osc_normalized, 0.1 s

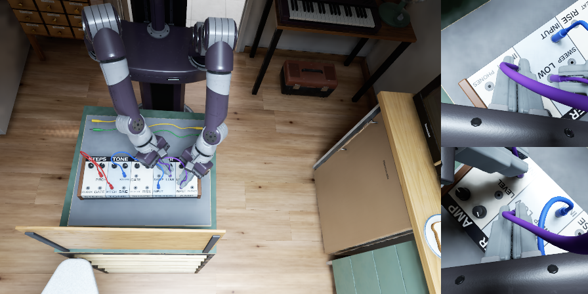R 530 72 100, 30 49 -82, 85 -53 0, 6. L 571 124 98, 42 -38 -82, -68 -74 0, 5. Base. Camera 925 106 1111, -43 13 -89, 1 99 14

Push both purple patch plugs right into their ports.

[0.000, 0.001, -0.018, 0.000, 0.000, 0.000, 1.00, -0.001, -0.001, 0.025, 0.000, 0.000, 0.000, 1.00, 0.000, 0.000, 0.000]
